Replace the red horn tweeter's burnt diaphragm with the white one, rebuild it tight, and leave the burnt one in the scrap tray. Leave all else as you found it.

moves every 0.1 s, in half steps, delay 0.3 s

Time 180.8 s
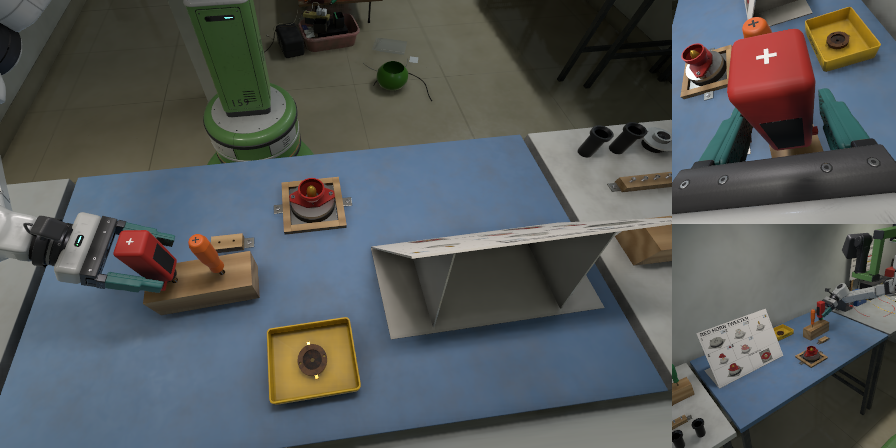C559 R432623304585552503502501400079e356572379

R458500500
R438498500
R434492500
R436486499
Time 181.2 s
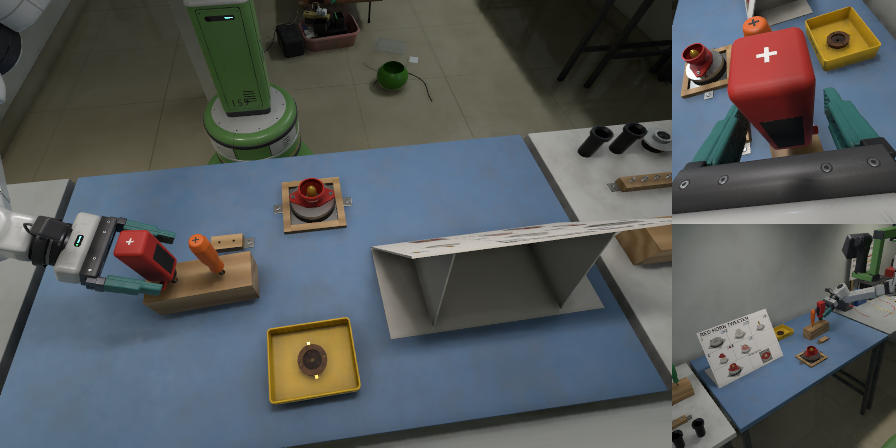C559 R431623304585552503502501400080e356572379

R436478499
R436472499
R436468499
R451474500
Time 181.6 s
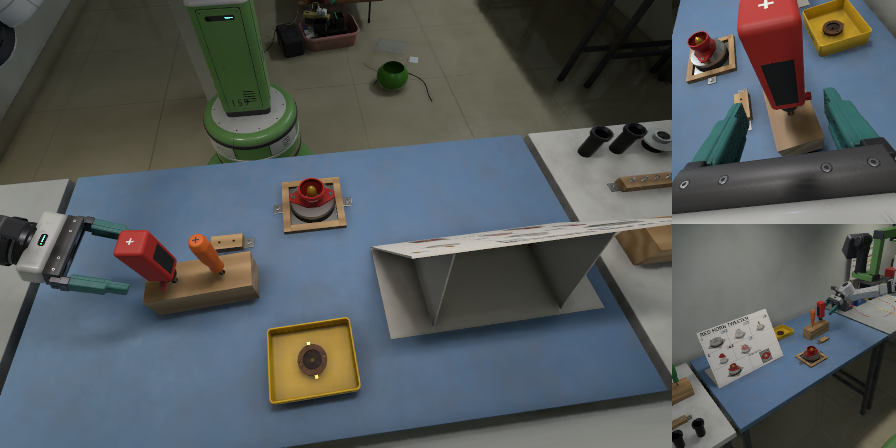C559 R416621303585552502502501400080e352569382

R476486500
hold
hold
R500498500
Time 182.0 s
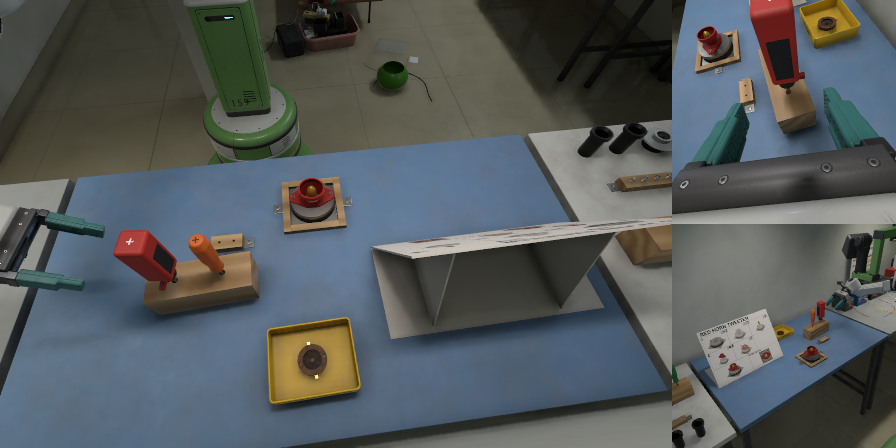C559 R404616303585552502502501400080e349566383

hold
hold
hold
hold
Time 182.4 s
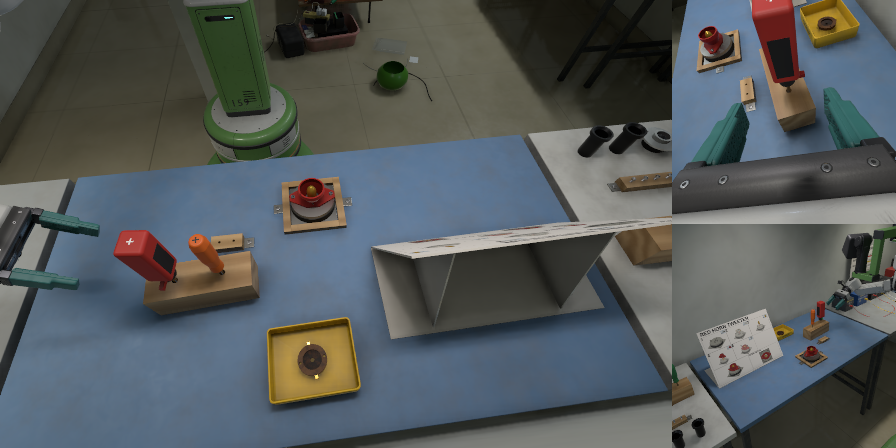C559 R404615303585552503502501400080e350566383

hold
hold
hold
hold
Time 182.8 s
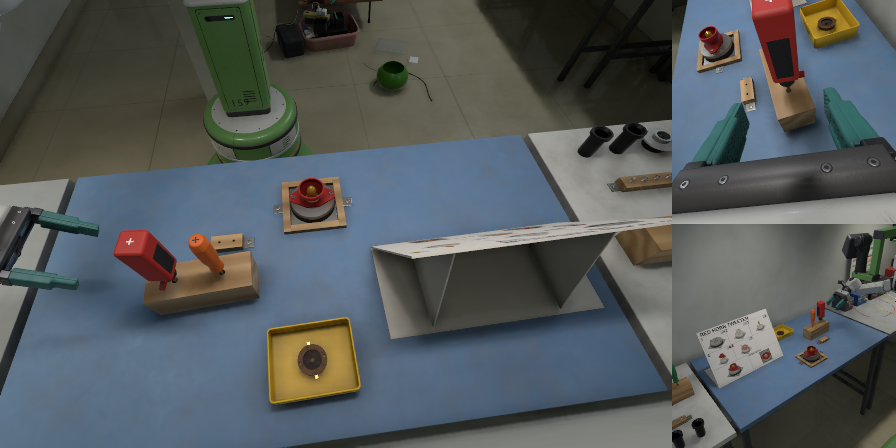C559 R404615303585552503502501400080e350566383

done
